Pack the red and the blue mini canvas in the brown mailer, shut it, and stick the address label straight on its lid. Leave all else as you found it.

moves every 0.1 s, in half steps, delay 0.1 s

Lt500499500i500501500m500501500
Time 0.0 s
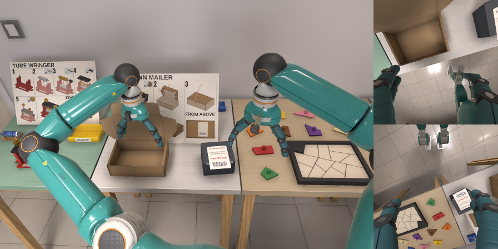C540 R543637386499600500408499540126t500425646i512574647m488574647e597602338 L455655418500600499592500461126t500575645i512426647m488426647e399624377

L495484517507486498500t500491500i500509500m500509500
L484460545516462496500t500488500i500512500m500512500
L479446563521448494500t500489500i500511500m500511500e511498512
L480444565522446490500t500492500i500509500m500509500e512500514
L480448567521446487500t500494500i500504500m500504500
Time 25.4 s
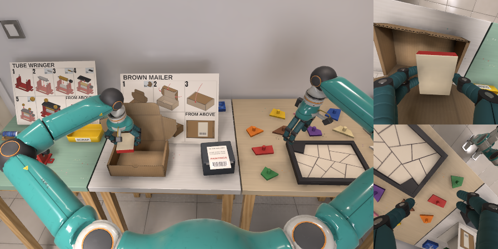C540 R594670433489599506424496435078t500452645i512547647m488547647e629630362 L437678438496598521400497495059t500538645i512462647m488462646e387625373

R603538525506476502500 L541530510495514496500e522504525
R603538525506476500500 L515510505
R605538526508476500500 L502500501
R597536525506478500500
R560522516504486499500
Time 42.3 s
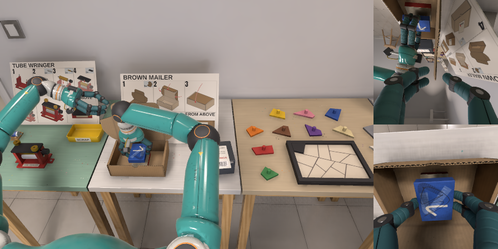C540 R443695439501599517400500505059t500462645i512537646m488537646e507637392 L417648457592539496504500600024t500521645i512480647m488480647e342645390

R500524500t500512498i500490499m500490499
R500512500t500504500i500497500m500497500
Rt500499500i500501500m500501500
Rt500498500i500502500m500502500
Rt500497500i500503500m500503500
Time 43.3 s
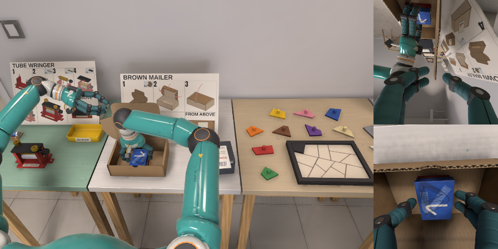C540 R443701439501599517400500505073t500454646i512544647m488544647e507640392 L416648457592539496504500600024t500521645i512480647m488480647e342645390

R500502500502500501500t500496500i500504500m500504500
R500506500511500499500t500496500i500505500m500505500
R501514498519500499500
R501516498517500499500
R502518501511500499500t500499500
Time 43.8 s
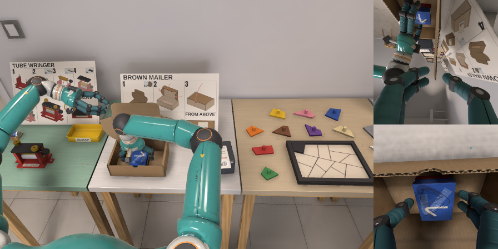C540 R443703439502597526400500505083t500450646i512549647m488549647e509640392 L416648457592539496504500600024t500521645i512480647m488480647e342645390

R500520500 L500500500
R500520500
R500514500
hold
hold
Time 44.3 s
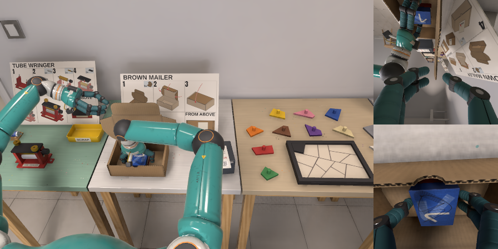C540 R443706439501596529400499505083t500449646i512549646m488550647e511641392 L417648457592539496504500600024t500521645i512480647m488480647e342645390

L520506502500502500500t500496500i500504500m500504500
R500512500 L541512502i500505500m500505500
L548516500t500496500
Ri500502501 L540516500m500502499
L521510500t500494498i500505498m500505498
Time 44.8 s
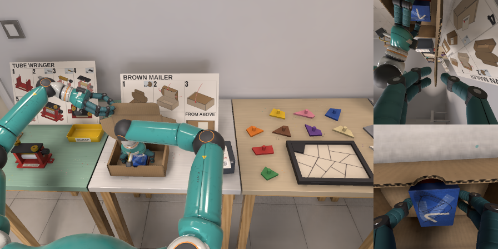C540 R443706439500596529400498505083t500449646i512549646m488550647e511642392 L425651457592539495505500600016t500517645i512485647m488485647e345646392

L506504502t500499500i500501500m500501500
Ri500503501 Lt500496499i500503499m500503500
Lt500499501i500501501m500501501
Lt500497501i500503501m500503501
Ri500504502 Lt500497501i500503501m500504501
Lt500496500i500505500m500505500
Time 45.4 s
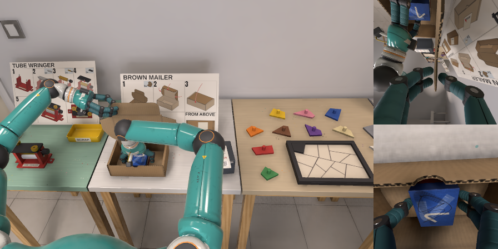C540 R443706439500596529400498505083t500449646i512549646m488550647e511642392 L426652457592539495505500600007t500513645i512488647m488488647e346647392

Lt500495500i500505500m500506500
Lt500495500i500505500m500505500
Ri500505501 Lt500498499i500502499m500502499
Ri500505500 Lt500493496i500506497m500506497
Lt500487493i500510495m500510494
Lt500486493i500511495m500511495
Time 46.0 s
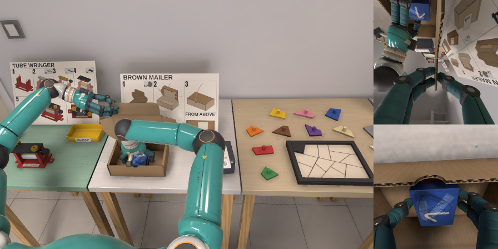C540 R443706439500596529400498505083t500449646i512549647m488550647e511642392 L426651457592539495505500600000t500509645i512492647m488493647e346647392

Ri500505500 Lt500486493i500511495m500512495
Lm500511495
Ri500506500
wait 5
L499502504
hold
Ri500506500
hold
L498502501504500501500t500484492i500513494m500513494
L497502497523500499500t500480489i500516492m500516492
